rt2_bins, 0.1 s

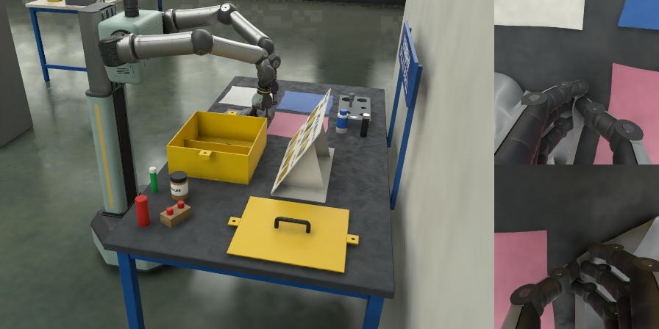R 633 -34 31, -11 0 -99, -99 -1 11, 0, tips 0 -5 144, 23 22 146, 0 12 148, -23 -5 144. L 636 137 36, -10 0 -100, 100 -1 -10, 0, tips 0 8 145, 23 3 145, 0 -9 148, -23 1 146. Base. Camera 969 -1943 912, -17 85 -49, 98 21 1

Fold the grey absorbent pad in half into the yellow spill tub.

0 129 128 128 128 127 128 255 128 128 128 128 128 128 128 128 128 128 128 128 129 129 128 128 128 128 255 128 128 128 128 128 128 128 128 128 128 128 128 128 128 128
